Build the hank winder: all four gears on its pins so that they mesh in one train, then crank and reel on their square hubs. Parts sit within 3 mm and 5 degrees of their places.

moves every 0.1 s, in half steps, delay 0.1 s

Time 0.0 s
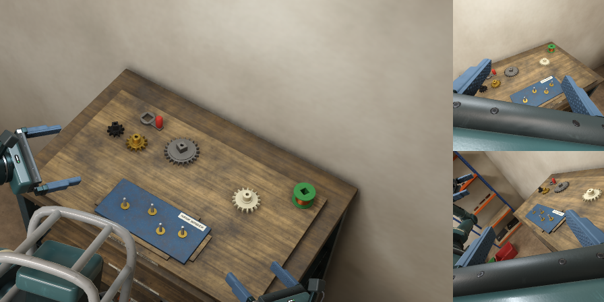C552 R532835437444517581579540546110e559883343 L437810485581532550542529414110e344847476

hold
R500496500 L500494500
R500482500e500482500 L500482500e500482500
R500466500e498466501 L500468500e503470503
R500456500e500456500 L500456500e500454500
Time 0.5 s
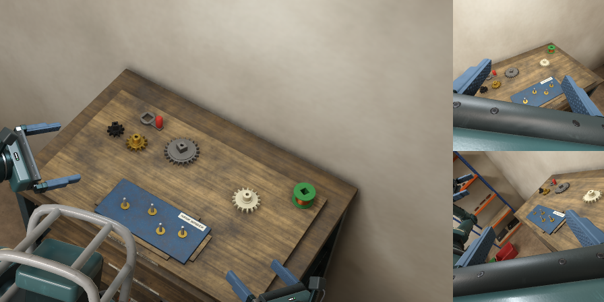C552 R532832437444517581579540546110e560881344 L437807485581531550542529414110e344845476

R500448500e506448500 L500446500e490440493
R500450500e506450500 L500448500e491444492
R500456500e502458501 L500456500e498456499
R500462500e498464501 L502462499e501462502
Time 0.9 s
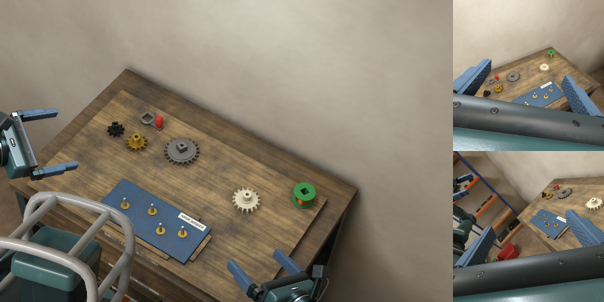C552 R532822437444517581579540546110e561871344 L437796485581532550542529414110e343833475

R500462500e498462501 L500462500e501462502
R500464500e498464499 L500464500e503466503
R500474500e491472498 L500474500e511482509
Re491488498 Le510496507
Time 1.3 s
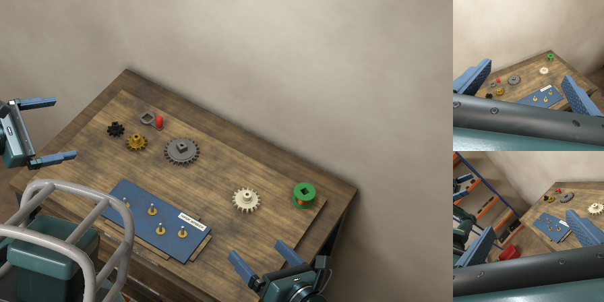C552 R532814437444517581579540546110e560862344 L437788485581531550542529414110e343825475

hold
L500500500
hold
hold
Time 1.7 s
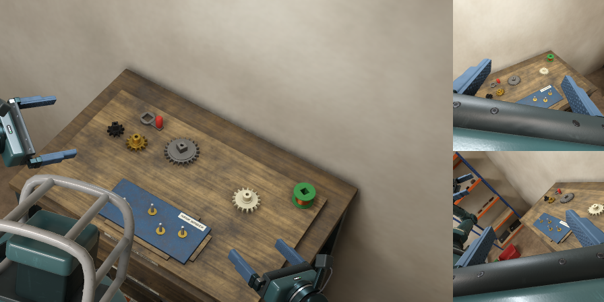C552 R532813437444517581579540546110e559861343 L437787485581532550542529414110e344825476

R500498500 B500500498
B500502490
B499505474
B498508457
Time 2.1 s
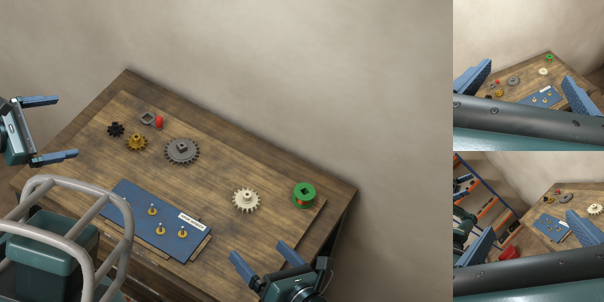C552 R533813435446517582580540544110e559861342 L439787486582532548540529413110e345825478

B498511444
B498513437
B498513435
B498512437
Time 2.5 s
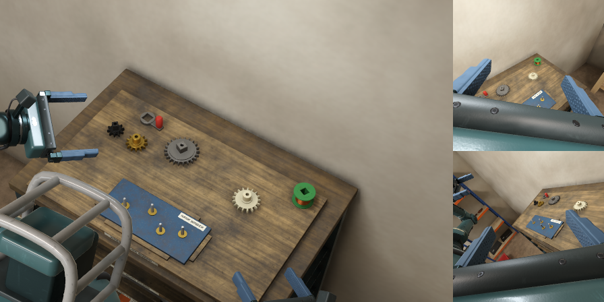C552 R536813421461517590587540530110e546861326 L452787487589532533524529407110e357825494

B498510445
B498508458
B499505473
hold
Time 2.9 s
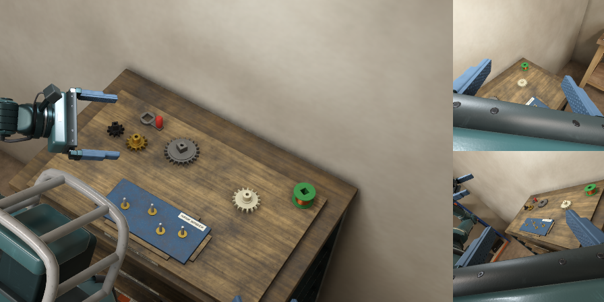C552 R536813408475517595590540516110e531861312 L463787486593532519510529405110e372825508

hold
hold
hold
hold
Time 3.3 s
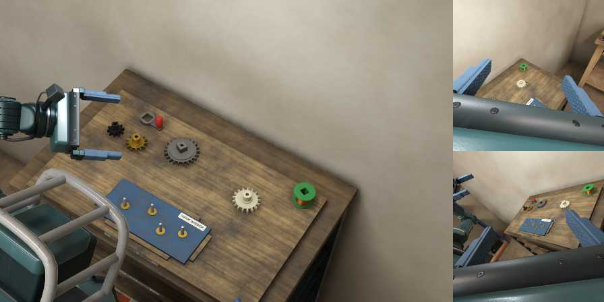C552 R536813407476517596590540516110e529861310 L464787486593531519509529405110e374825510

hold
E503503
E519518
E541538
E556552
E550547
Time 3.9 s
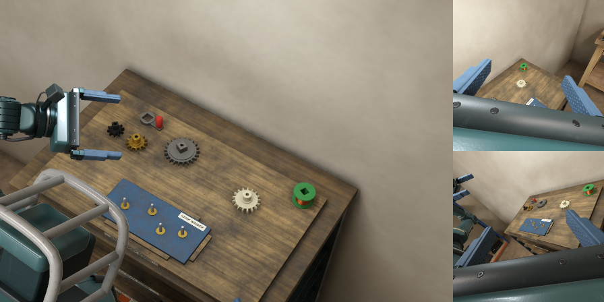C552 R536813407476517596590540516110e529861310 L464787486593532518509529405110e374825510

hold
hold
hold
hold
